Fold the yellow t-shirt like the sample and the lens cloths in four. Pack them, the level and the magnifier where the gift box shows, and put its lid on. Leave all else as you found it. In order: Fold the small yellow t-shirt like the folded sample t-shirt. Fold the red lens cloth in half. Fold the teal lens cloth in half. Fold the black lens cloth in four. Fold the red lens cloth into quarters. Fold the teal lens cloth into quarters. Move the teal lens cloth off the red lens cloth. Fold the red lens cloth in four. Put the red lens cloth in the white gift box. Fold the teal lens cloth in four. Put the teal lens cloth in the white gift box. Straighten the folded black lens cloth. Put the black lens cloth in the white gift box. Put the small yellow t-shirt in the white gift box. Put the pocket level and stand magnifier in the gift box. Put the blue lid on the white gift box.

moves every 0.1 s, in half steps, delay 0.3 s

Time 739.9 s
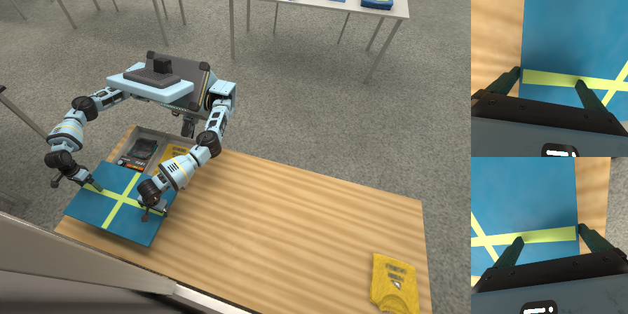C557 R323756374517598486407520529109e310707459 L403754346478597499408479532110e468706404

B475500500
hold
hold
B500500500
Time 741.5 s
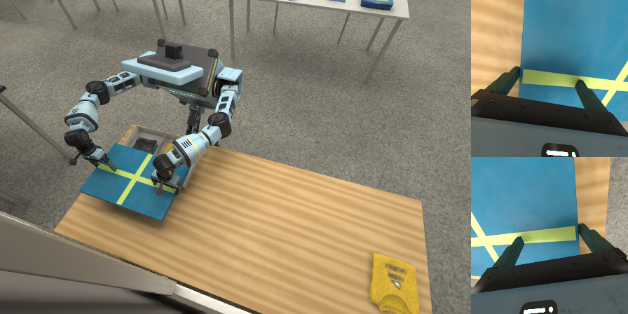C557 R331756400517598486407520529109e314707485 L412754372478598498408480532110e480705426

R517498532499498498500 L504498537
R517498532 L504498537501500504500
R517498532 L504498539e532488505
R517498532 L504496539501500502500e528486506
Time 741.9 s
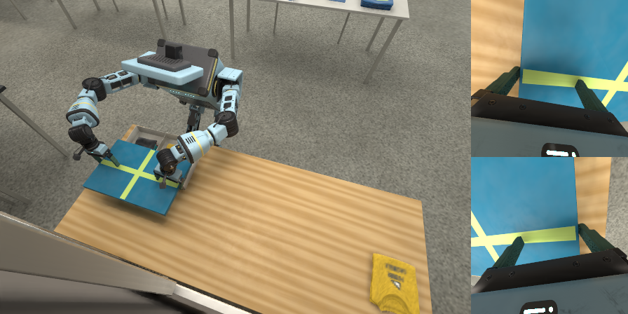C557 R333756406517597485407521529109e310706490 L414754378478598498407480532110e487703427

R517498532e482490524 L503496540e526488507
R517498532499498498500 L504498537
R517498532 L504498537501500504500
R517498532 L504500539
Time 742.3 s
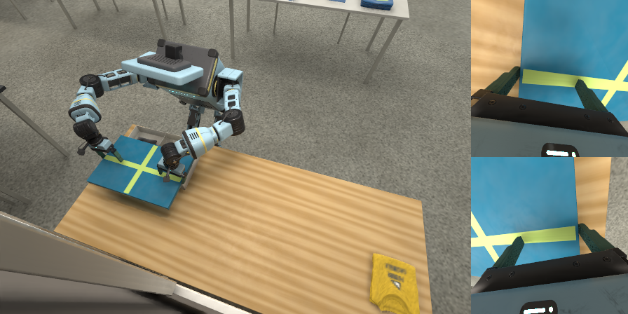C557 R336756414517597485406520528109e304705497 L416754387478598498407480531110e495700428

R517498532499498496500 L503500540
R517500532 L504500539501500502500
R517500532 L504498539
R517500532501498497500 L504500537e520492507
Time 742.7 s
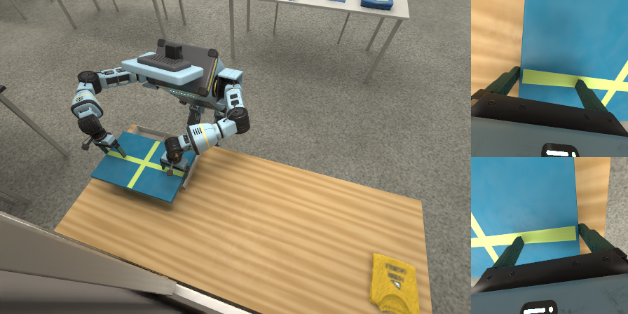C557 R338756421517598485406520528109e300704502 L419755394478598498407480531110e501699429

R517500532 L502500538501500504500e521488509
R517502532499498496500 L504500537e520494507
R517500532 L504500539
R517500532499498498500e489496521 L503500540
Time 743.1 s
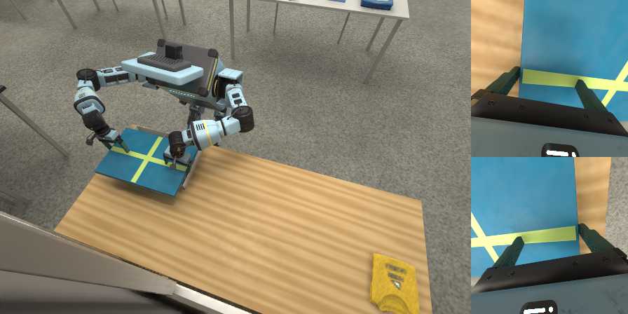C557 R340756427517598486406520527109e298704506 L421755401478598498407480531110e505698430

R517500532e491492521 L502500538
R517502532 L504500537
R516504530499498496500 L504502537501498504500
R516506530 L504506537
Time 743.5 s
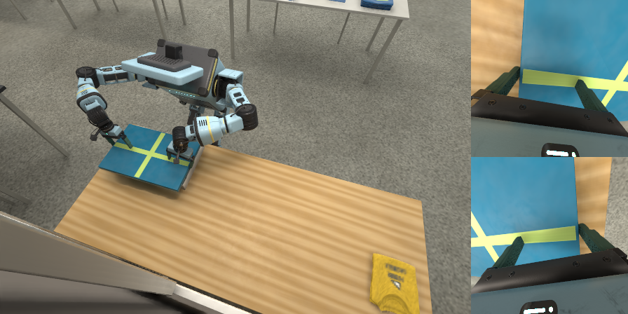C557 R342757435517598486406520527109e295704511 L423756410478598498407480530110e510697432

R516510530 L503510535
R515514528 L502512532
R512516519 L499514524
R510514509 L496516517
